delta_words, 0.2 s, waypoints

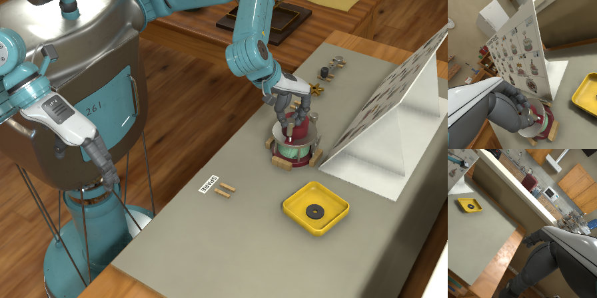R -247 629 640, 0 100 0, 83 0 -55, 96, tips 15 -12 123, 21 106 124, 4 106 125. L 126 794 942, 0 100 0, -88 0 -48, 14, tips 15 -30 124, 24 -58 126, 6 -61 125. Base. Camera 944, -2 68 73, 100 3 0

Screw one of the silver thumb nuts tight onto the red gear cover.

R right 0t500500500 L right 0 tipaway 0 close 14t501491498i499507498m500502499 B500500500
